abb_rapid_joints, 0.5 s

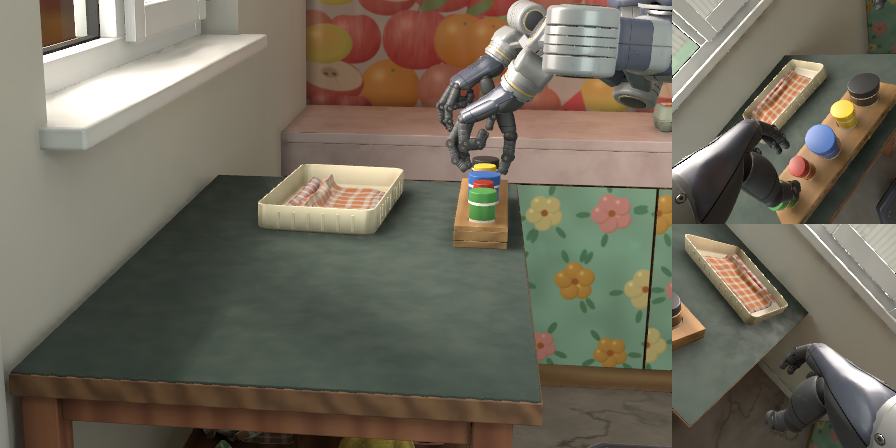R joints 94 62 -75 124 68 -80 7, 389 -310 887, 0 1 -100, 97 24 0, 64, tips 15 7 124, 24 86 125, 6 86 125, -10 40 66, -21 39 59. L joints 53 96 -91 137 58 -70 72, 360 108 895, 0 0 -100, -94 34 0, 48, tips 15 -15 124, 24 -78 125, 6 -78 125, -10 -40 66, -22 -39 60. Torso joints 479. Base. Camera 368 1914 1278, 12 -96 -26, -99 -13 0
T_ROB_R: MoveAbsJ [94.1,61.9,-75.2,124.0,68.0,-79.7,7.4], vmax, fine, tool0;
T_ROB_R: g_MoveTo 64.3;
T_ROB_R: Set_thumb [14.7,6.7,124.4];
T_ROB_R: Set_index [23.9,86.0,125.3];
T_ROB_R: Set_middle [5.9,86.1,125.0];
T_ROB_R: Set_ring [-9.9,40.1,65.8];
T_ROB_R: Set_little [-21.2,39.3,59.4];
T_ROB_L: MoveAbsJ [52.9,96.1,-91.5,136.9,58.1,-70.2,71.7], vmax, fine, tool0;
T_ROB_L: g_MoveTo 48.4;
T_ROB_L: Set_thumb [15.1,-14.7,124.0];
T_ROB_L: Set_index [23.8,-78.1,125.1];
T_ROB_L: Set_middle [5.8,-78.2,125.1];
T_ROB_L: Set_ring [-9.9,-39.9,65.9];
T_ROB_L: Set_little [-21.7,-38.7,59.7];
Set_torso [479.4];
Set_base [0.0,0.0,0.0];

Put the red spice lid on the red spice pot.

T_ROB_R: MoveAbsJ [94.1,61.7,-75.4,124.0,67.9,-79.6,7.3], vmax, fine, tool0;
T_ROB_R: g_MoveTo 64.4;
T_ROB_R: Set_thumb [14.7,6.9,124.4];
T_ROB_R: Set_index [23.6,86.6,125.2];
T_ROB_R: Set_middle [5.9,86.2,125.0];
T_ROB_R: Set_ring [-9.9,40.0,65.7];
T_ROB_R: Set_little [-20.9,39.3,59.4];
T_ROB_L: MoveAbsJ [53.5,98.3,-87.3,136.7,63.2,-70.8,70.3], vmax, fine, tool0;
T_ROB_L: g_MoveTo 48.7;
T_ROB_L: Set_thumb [15.3,-14.3,124.0];
T_ROB_L: Set_index [23.8,-78.5,125.1];
T_ROB_L: Set_middle [5.7,-78.2,125.0];
T_ROB_L: Set_ring [-10.0,-39.9,65.8];
T_ROB_L: Set_little [-21.5,-38.6,59.7];
Set_torso [480.5];
Set_base [0.0,0.2,0.0];
